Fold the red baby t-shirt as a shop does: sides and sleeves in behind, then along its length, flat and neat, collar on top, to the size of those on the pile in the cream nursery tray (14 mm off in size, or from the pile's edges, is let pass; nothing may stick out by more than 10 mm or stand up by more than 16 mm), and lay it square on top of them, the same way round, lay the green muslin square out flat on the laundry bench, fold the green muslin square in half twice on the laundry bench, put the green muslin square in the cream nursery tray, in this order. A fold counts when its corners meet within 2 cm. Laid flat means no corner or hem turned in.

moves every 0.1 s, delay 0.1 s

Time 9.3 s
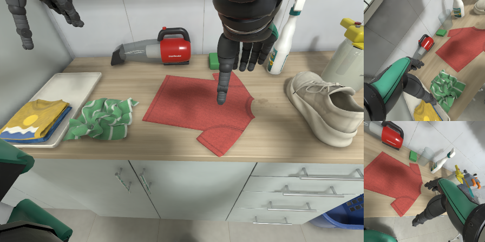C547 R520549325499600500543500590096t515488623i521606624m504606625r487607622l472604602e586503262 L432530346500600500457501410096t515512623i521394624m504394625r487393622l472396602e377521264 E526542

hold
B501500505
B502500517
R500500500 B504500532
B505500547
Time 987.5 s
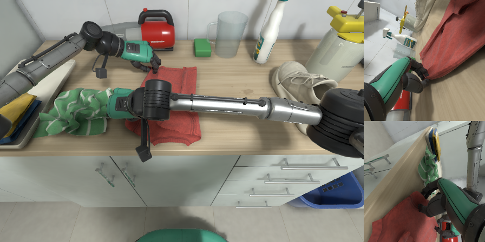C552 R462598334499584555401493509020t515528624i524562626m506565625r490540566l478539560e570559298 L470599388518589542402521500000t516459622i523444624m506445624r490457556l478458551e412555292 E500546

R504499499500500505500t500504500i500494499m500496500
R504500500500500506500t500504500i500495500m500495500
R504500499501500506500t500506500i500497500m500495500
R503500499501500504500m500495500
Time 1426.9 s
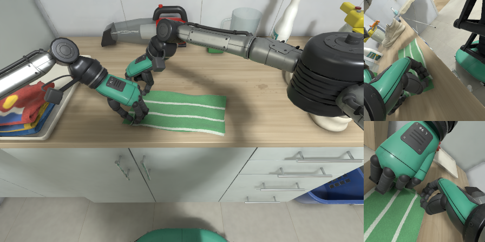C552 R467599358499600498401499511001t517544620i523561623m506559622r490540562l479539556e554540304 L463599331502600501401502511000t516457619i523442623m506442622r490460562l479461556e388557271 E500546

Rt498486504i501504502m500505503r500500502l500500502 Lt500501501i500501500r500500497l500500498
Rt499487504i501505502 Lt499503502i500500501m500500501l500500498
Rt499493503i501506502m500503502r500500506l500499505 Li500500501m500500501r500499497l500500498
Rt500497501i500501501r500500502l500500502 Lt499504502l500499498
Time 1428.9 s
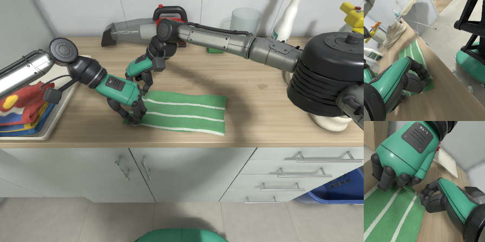C552 R467599358499600498401499511000t516548620i524556624m506553622r490541556l478542551e554540304 L463599331504600501401504511000t516460623i523446625m506447624r490457556l478458551e388557271 E500546

Rm500496499 Lt501484494
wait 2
Ri498494498 Li499508497
Rm500496498
R500500500 L500500501
R500499500t501509496 L500499500t501483493m499508496
R500498500 L500498500501500501500
R500496500 L500496500
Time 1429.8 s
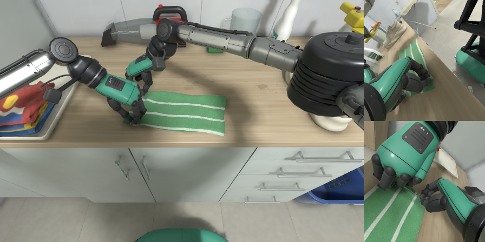C552 R467599358499600498401499511000t516548621i523556624m506552623r490543556l478542551e554540304 L463599331504600501401504511000t516460623i523446625m507447624r490457556l478458551e388557271 E500546

R500495500 L500495500500500501500
R501494500i499493498 L501494500500500501500
R501494500t499491504i501502501m500502502r501497510l501497509 L501494500500500502500
R501494500t499494504i501499501m500499502 L501493500
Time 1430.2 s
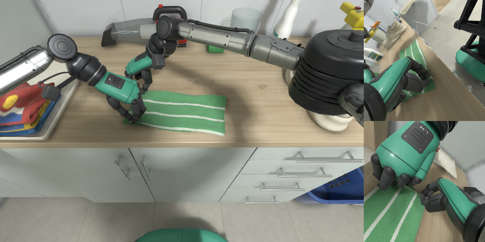C552 R467597358499600498401499511000t516548620i523556624m506552623r490543556l478542551e554539304 L463597331502600501401502511000t516460623i524446625m507447624r490457556l478458551e388556271 E500546

R502493499500500501500i501498501 L502493500501500502500
R504492499500500502500t499500501i500496500m500497500 L504492499502500503500e500494503
R506492499500500503500i500495500m500498500 L506492498502500503500e500494504
R506493499t500504498i499498499m500498499 L506492499i498509496
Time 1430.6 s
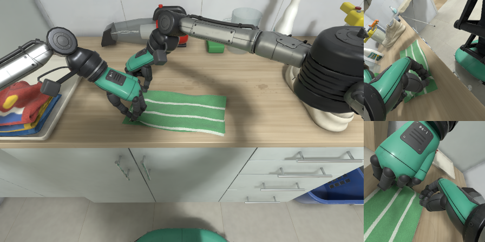C552 R468594358498600498401498511000t516542624i524555625m506552625r491540566l479539560e556538304 L464594331499600503401498511000t516460623i524446625m507447624r490457556l478458551e389555272 E500546

R503496499499500501500t501512496i498495498m500495497r499501498l500500498 L503496500501500501500
Rt500505499i499499499m500498499r500500497l501500497
Rr500500497 Li498509497
R500499500t500503499r500500497l501500497
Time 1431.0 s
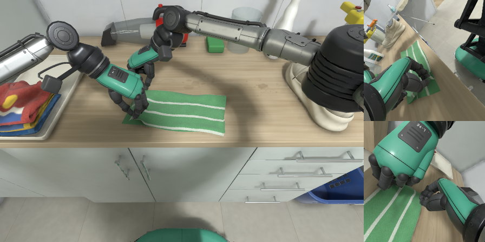C553 R470592357496600497401496511000t516544624i523553625m506551625r490540564l479539558e559538304 L465592331497600504401496511000t516460623i524446625m507447624r490457556l478458551e389553273 E500546

hold
Rr500501498l500501498
hold
hold
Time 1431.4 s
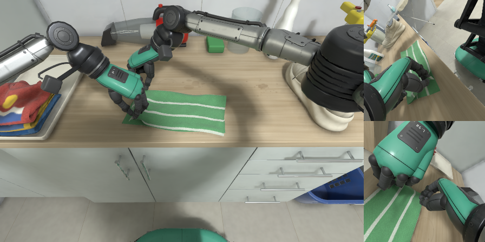C553 R470592358496600497401496511000t516544624i523553625m506551625r491541561l479540555e559537304 L465592331497600504401496511000t516460623i523447625m507447624r490457556l478458551e389553273 E500546

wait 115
L500501500t502479491i497511495m498510495l501500501
R500500500t500501500i500499500m500500499r499500502l500500501 L499502500t504467482i496518491m498516491
Rt500496500i500502500m500504500r500500504l500500503 L499503500499500499500t505462478i496520490m498518489
R499501499500500499500t499495500r500500505 L498504500t506462477i496521489
Rt499492500i500505500m500506500r500499503l500500503 L498505500m499517489
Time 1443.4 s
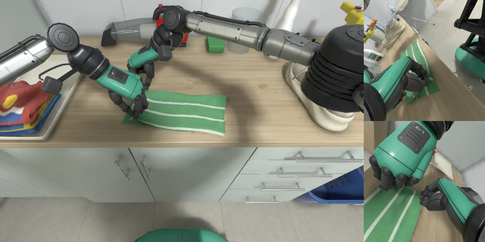C553 R470592358496600497401496511000t516543624i524554625m506553625r490541562l479540556e558538304 L465593331497600504401497511000t515459623i522446625m505449624r490457556l478458551e389554273 E500546

R499500500t500496500i500502500m500502500r500500502 L498505500500500499500m499517489
Rt500494500i500505500m500505500 L498505500499500499500t506464478
R500500500501500499500t500497500i500503500m500503500l500499501 L498505500499500499500i494521490m498518489
R499500500t500494500i500506500m500506500 L499505499499500499500
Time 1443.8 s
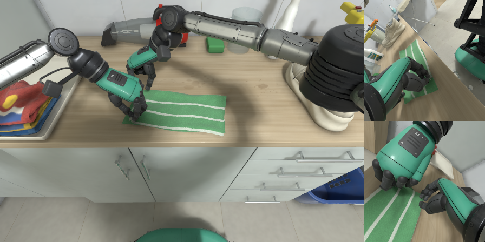C553 R469592358497600497401497511006t515536624i523557625m506557625r490540566l479540559e558537304 L464595331498600503401498511000t516456622i524447625m506449624r490457556l478458551e388555272 E500546

R499500500t500497500i500503500m500503500 L499504499
Rt500495500i500505500m500505500 L499504500500500499500i494521489
R500501499500500499500t500497500i500502500m500502500 L499503500500500500500l499500500
R499501499t500495500i500505500m500505500 L499501500500500504500t504473486i496515493m499513493r500501501l500501501
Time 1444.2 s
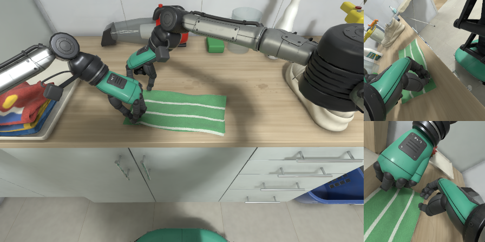C553 R469592358498600498401498511017t515531624i523563625m506563625r490540566l478539560e557537304 L463597331500600502401500511000t516456622i524448625m506449624r490457556l478458551e388555272 E500546

Rt500497500i500503500m500503500 L500499500501501507500t501491496i498505497m500503498r500502504l501502505
Rt500496500i500505500m500505500 L501498500501501507500t499508502i499494500m501492501r500501506l501501505
R499500500500500499500i500502500m500502500 L501498500501500506500t499506502i499496500m501495501r500501505l500501504
Rt500496500i500503500m500503500 L500498499500500504500t499513502i499491500m501489501r500500502
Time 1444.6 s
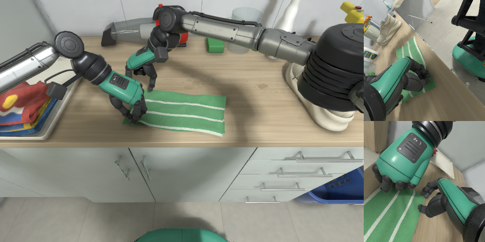C553 R469593357498600498401499511026t515527624i523568625m506568625r490540566l478539560e557537304 L463597331492600503401492512000t516457623i524446625m506447624r490459560l478460555e389555274 E500546

Ri500502500m500502500 L499498500500500503500t499506501i500496501m500496501r500500502l500500502
Rt500497500i500503500m500503500 L499498500t500507500i499493500m500493500r500500502
R500500500 Lt500501500i500498500m500499500l501500502
L500498499t500505500i500494500m500495500r500500502
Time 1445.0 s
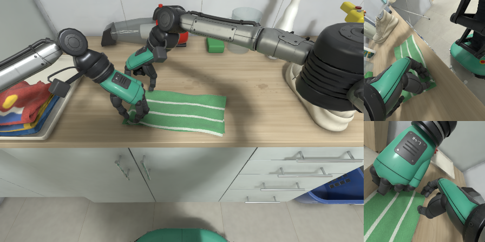C553 R468593357499600498401500511033t515523624i523571625m506571625r490540566l478539560e556537304 L463597331487599503402487512014t515468625i524439626m507439626r490459564l478460558e390554275 E500546

L500498500t500502500i500498500m500499500
L500498500500499499500t500506500i500494500m500494500r500501501l500501501
L500498500t500502500i500499500m500499500r500501501
L499498499500500498500t500506500i500494500m500494500
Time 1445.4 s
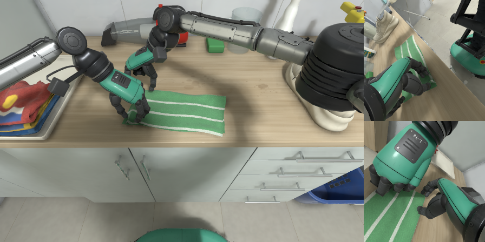C553 R468593358499600498401500511035t514522624i523572625m506572625r490540566l478539560e556537304 L463596331488599503401488511022t515472625i524434625m507435625r490459565l478460559e390554275 E500546

L499498500500500498500t500505500l501500500
hold
hold
hold
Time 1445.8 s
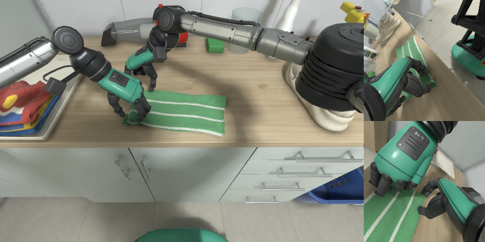C553 R468593358499600498401500511035t514522624i523572625m506572625r490540566l478539560e556537304 L462596331490599503401490511033t515477625i524429625m507429626r490460566l479461560e389554274 E500546

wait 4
L501500500
hold
hold
hold
R500501499 L500500499500500499500
